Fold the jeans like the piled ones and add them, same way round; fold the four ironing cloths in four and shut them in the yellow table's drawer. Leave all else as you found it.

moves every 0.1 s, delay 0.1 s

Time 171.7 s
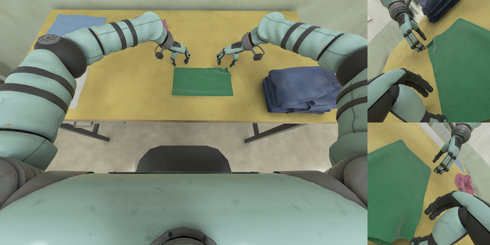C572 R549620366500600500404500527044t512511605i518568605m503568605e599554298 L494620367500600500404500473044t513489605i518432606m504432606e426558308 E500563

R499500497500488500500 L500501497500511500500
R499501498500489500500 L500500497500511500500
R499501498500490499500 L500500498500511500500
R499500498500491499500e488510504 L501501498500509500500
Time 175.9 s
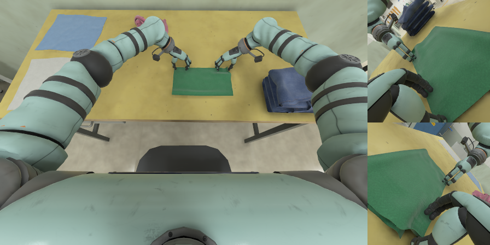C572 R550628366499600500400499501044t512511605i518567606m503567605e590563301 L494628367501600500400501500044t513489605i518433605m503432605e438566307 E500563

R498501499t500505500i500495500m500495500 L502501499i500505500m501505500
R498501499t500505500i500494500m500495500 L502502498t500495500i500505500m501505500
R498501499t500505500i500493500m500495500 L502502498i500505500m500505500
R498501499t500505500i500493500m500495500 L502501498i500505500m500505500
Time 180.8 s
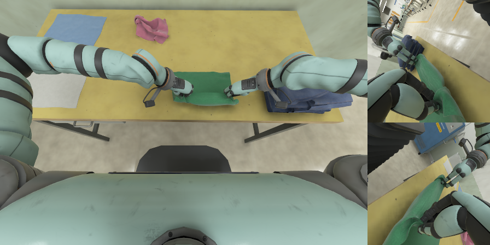C572 R545606312497596527400497500000t512534605i518545605m504546607e627539266 L499606312504596528400503501000t514467604i518458606m503459605e402549301 E500563

R500510485503500500500 L499510485503500500500
R500505492 L499505492
hold
hold
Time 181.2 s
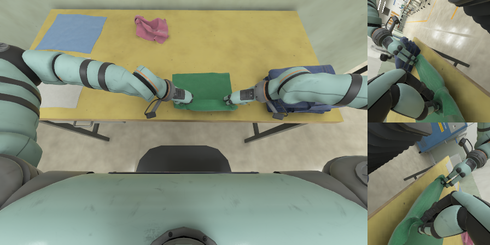C572 R545610307497595530400497500000t512534605i518545605m504546607e628541263 L499609308504595531400503502000t514467604i518458606m503459605e402556300 E500563

hold
hold
hold
R499493504500499500500 L498494503499499500500
R499489510498499500500 L498489507498499499500
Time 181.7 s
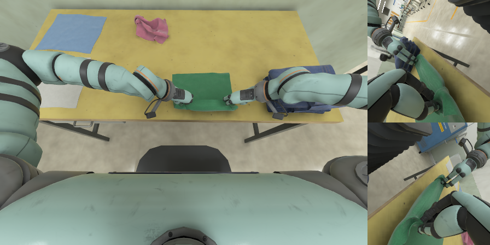C572 R545609307497595530400497499000t512534605i518545605m504546607e628541263 L499609308503595531400503502000t514467604i518458606m503459605e402556300 E500563

R499488515497499499500 L498487510497499499500
R499488517497499499500 L498488512496498500500
R499489520496498499500 L498489515496498500500
R499491522495499500500e492498517 L498491518496499500500
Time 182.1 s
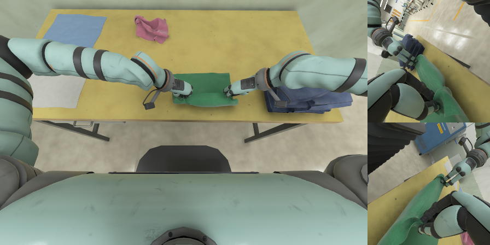C572 R544605314497597526400498498000t512534605i518545605m504547607e626540267 L498605313503597526400504499000t514467604i518458606m503459605e402550300 E500563

R499494523495499500500e491501518 L499494521495499500500
R500498525494499499500 L499498522494499499500
R500502525494500500500 L499502523494500499500
R500505524494501500500 L499505525494500500500
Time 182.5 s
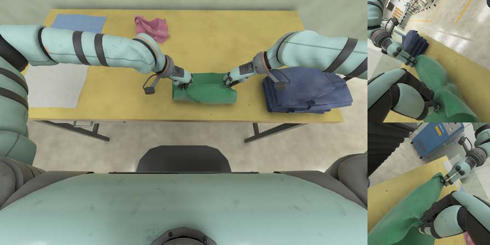C572 R544604325497599517400498496000t512534605i518545605m504547607e622541275 L498604322504598518400504498000t514467604i518458606m503459605e403545301 E500563

R500507523494500500500 L499507524494500500500
R500509522495500500500 L500509522494500500500
R500511521495500499500 L500511521495500500500
R500512520496500499500 L499512520496500500500
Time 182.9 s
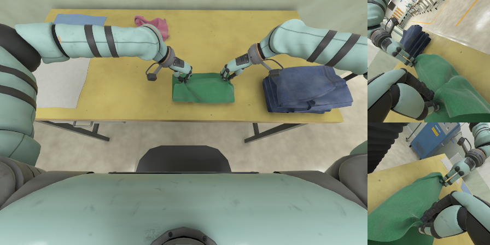C572 R544608335497600508400497497000t512534605i518545605m504547607e617546282 L498608332504600508400504497000t514467604i518458606m503459605e407547303 E500563

R500513517497500500500 L499513517496500500500
R500513514497500500500 L499513514496500500500
R500512512497501500500 L499513512497500500500
R500511510498501499500 L499511509498500500500
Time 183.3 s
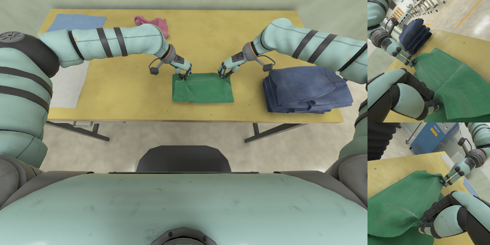C572 R544614342496600501400496497000t512534605i518545605m504547607e611552288 L498614340503600502400504498000t514467604i518458606m503459605e412553304 E500563

R500506505499500499500 L500506505
hold
hold
hold
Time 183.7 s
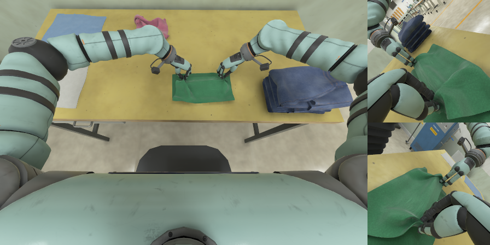C572 R544617344497600499400497497000t512534605i518545605m504546607e608554290 L498617342503600500400503498000t514467604i518458606m503459605e414557305 E500563

hold
hold
R500500503 L499500503
R500501507 L498501507
R500502509 L498502509
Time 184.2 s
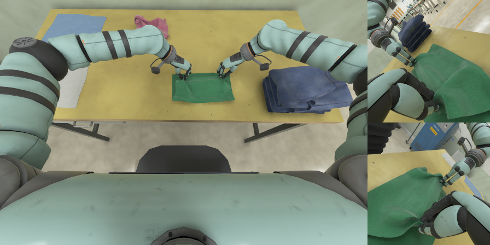C572 R544617345497600499400497497000t512534605i518545605m504547607e608554291 L498617343503600501400503497000t514467604i518458606m503459605e414557305 E500563

R500502510 L499503510
R500503511 L499504511
R501505511 L499505511
R500506510 L499506510
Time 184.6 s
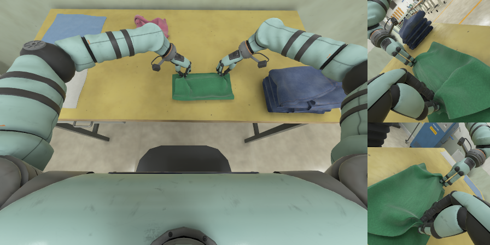C572 R544619350497600499400497497000t512534605i518545605m504547607e604557293 L498619347503600500400504498000t514467604i518458606m503459605e417559305 E500563

R500507509 L499507508
R500508508 L498508507
R500508506 L499508506
R501508505e490504505 L499508505
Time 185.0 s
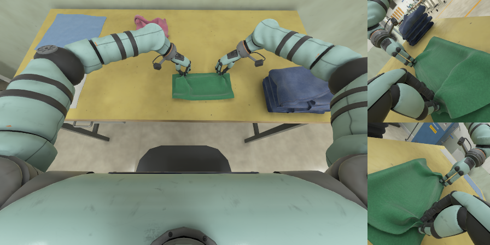C572 R544623354497600499400497497000t512534605i518545605m504547607e600560296 L498623352504600500400504498000t514467604i518458606m503459605e421562305 E500563

R501507503 L499507504
R500503501
hold
R500498499
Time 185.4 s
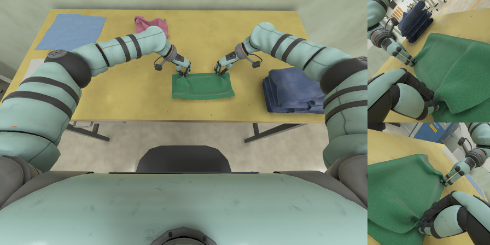C572 R544627356497600499400497497000t512534605i518545605m504547607e597561297 L498626354504600500400504498000t514467604i518458606m503459605e424565305 E500563

hold
Lt503469483i497523487
R502498499t503524488i499489494m500493495 L497499499t502480490i498513493m501503497
R503498499t501499498i499507500m499508499 L496499499t500502499i500493500m500488500
R504498499t500481499i499519500m499517499 L495499499t499518501i500479500m500479500
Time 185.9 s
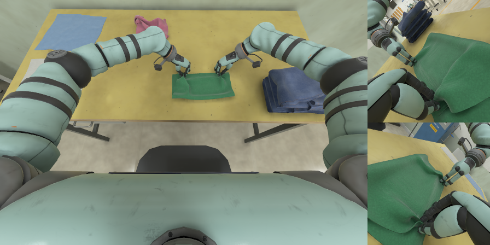C572 R544626356497600500400497497000t512534605i519546605m504548606e597561297 L498626354504600500400504497000t515467604i520457606m503457605e423565305 E500563

R504498499t501476500i499520500m499515499 L495499499t498522501i498479500m500481500
R502498499t500478500i499516500m500514499 L496498499t498520501i498481499m500484500
R502498499t500490500i500506500m500506500 L496498499t499509500i499492499m500492500
R503498499m500503500 L497499498m500497500
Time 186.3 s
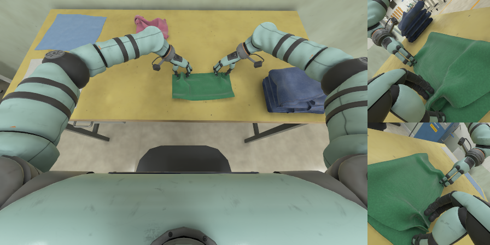C572 R546626357497600500400497497039t513513604i518566605m503564605e598561297 L496626354503600500400503497038t513486604i518435605m503436605e422565305 E500563

R503498499 L497499498
R502498498t500501500 L496498499
R502498498 L496498499
R503498499 L497498499
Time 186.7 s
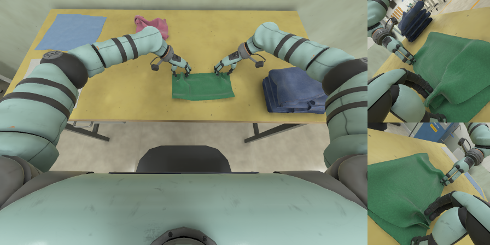C572 R547626357497600500400497497041t513512604i518566605m503566605e599561296 L495626354503600500400503497041t513488604i518434605m503434605e421565305 E500563

R503498499 L497499499e501498501
R503498498 L496499499
R503498498 L495498498
R507498499 L492498498
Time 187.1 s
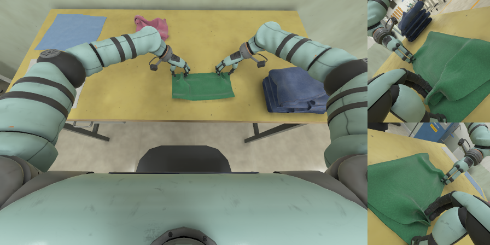C572 R549626356497600500400497497040t513513604i518566605m503566605e599561296 L493626354503600500400503497041t513488604i518434605m503434605e420564305 E500563

R511499499 L488498499
R513499498 L485498499
R515498498 L484499499
R514497499 L484498499
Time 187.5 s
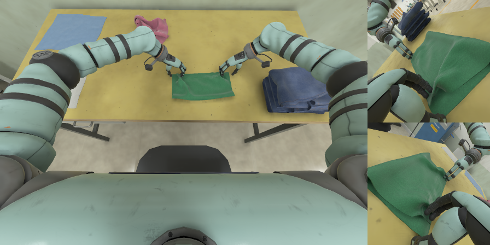C572 R554626356497600500400497497040t513513604i518566605m503566605e601561295 L488626354503600501400503497041t513488604i518434605m503434605e416564304 E500563

R512496499 L484496499
R510492499 L487492499
R507488498 L490488499
R504485498 L494485499
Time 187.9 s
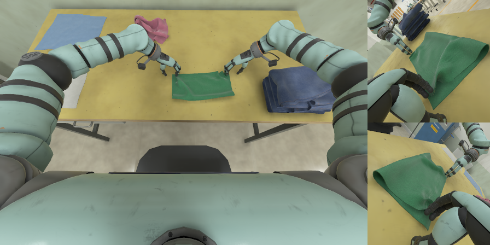C572 R560624356497600500400497497040t513513604i518566605m503566605e603560293 L482624354504600501400504497041t513488604i518434605m503434605e412563302 E500563

R502484499e501498499 L496485499
R501489499 L498490498
hold
hold
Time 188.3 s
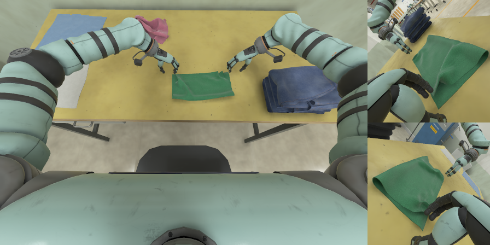C572 R561620357497600500400497497040t513513604i518566605m503566605e605559292 L480620354503600501400503498041t513488604i518434605m503434605e409561302 E500563

hold
hold
R497497499t500503500i500497500m500497500 L502498496t500502500i500498500m500497500
R495496499500501499500t500505500i500495500m500495500 L503497493
R493496499500502498500 L504497491t500502500i500498500
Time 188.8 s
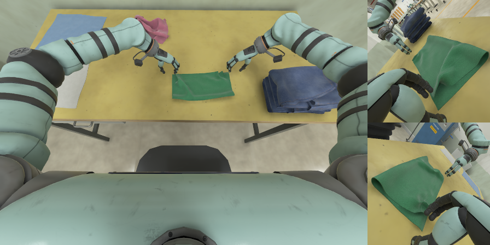C572 R560619357497600499400497497038t513514604i518565605m503565605e605559292 L481620353503600500400503497042t512488604i518433605m503433605e409560302 E500563

R493496499t500504500i500495500m500495500 L505497490500500501500
R492496499501501499500t500504500i500496500m500495500 L506497489
R491497499501501499500t500504500i500496500m500495500 L506498489
R491498499500501499500t500504500i500496500m500495500 L506498489
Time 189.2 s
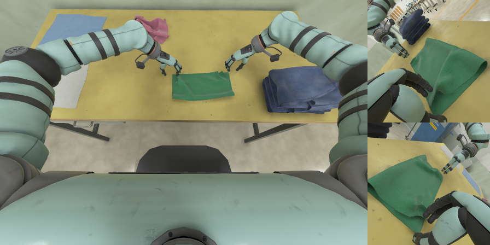C572 R557618357500600500400500499027t513519604i518559605m503558605e604558293 L483619349502600500400502497045t512489604i518432605m503432605e408559302 E500563

R490498499t500504500i500496500m500495500 L507498489e502496502
R490499499t500504500i500496500m500495500 L507499489
R491500499t500504500i500496500m500495500 L507500489500499500500
R491501499t500504500i500496500m500495500 L507501490
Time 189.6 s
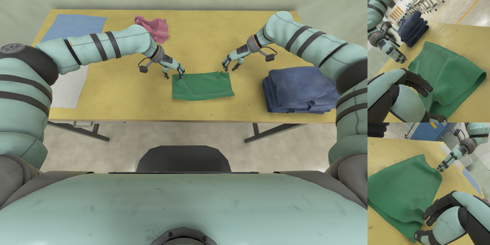C572 R553619357500600500400500500018t513523605i518554605m503553605e603558294 L487620345502600500400502497045t512489604i518432605m503432605e408558302 E500563

R491501500t500504500i500496500m500496500 L506502491
R491502500t500505500i500495500 L506503491
R492503499t500505500 L506504491500499500500
R493503499t500504499i500498499m500498499 L505504493
